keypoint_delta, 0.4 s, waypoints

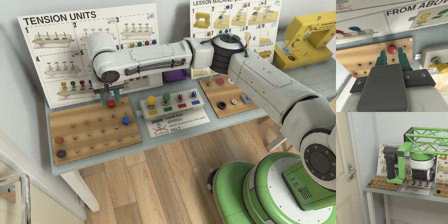R -125 664 473, 0 100 0, 94 0 35, 34. Base. Camera 704, 10 83 54, 99 -12 0

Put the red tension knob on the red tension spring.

R500525501500500500500500500 B500500500
